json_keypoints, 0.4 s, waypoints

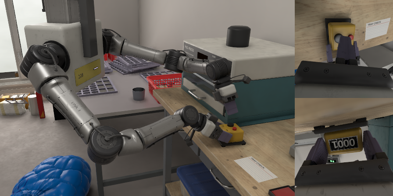R 669 -1 42, 77 43 -47, -48 87 0, 75. L 695 40 121, 40 -15 -90, 34 -89 30, 0. Base. Camera 705 -972 557, -31 87 -37, 94 33 -1
{"right": {"points": [576.5, -52.5, 98.6, 692.2, -42.9, 42.2, 646.1, 40.5, 42.3]}, "left": {"points": [646.6, 58.1, 229.4, 698.0, 30.8, 123.9, 691.2, 48.6, 117.9]}, "base": [0.0, 0.0, 0.000]}

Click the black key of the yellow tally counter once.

{"right": {"points": [576.1, -52.6, 99.0, 696.4, -51.0, 42.7, 641.2, 48.6, 42.8]}, "left": {"points": [631.0, 74.1, 261.4, 681.7, 46.8, 155.7, 674.7, 64.8, 149.6]}, "base": [-0.1, -0.1, 0.000]}
